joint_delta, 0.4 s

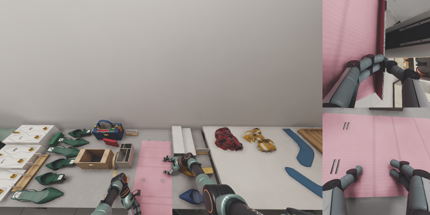R joints 16 -4 35 51 -56 -31, 432 -29 22, 8 70 -71, 100 -2 10, 60, tips 0 -39 146, 12 38 147, -12 38 146. L joints -3 2 52 32 -97 1, 152 136 22, -64 -51 -58, -68 2 73, 0, tips 0 20 146, 12 7 140, -12 3 143. Torso joints 898. Base. Head 0 43. Camera 129 0 925, 73 0 -68, 0 -100 0

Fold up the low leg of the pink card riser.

R500500483503521486501t500500501i500500500m500501501 L433501632501477513501t500478489i500504498m500503496 T498 B500500500 E499500
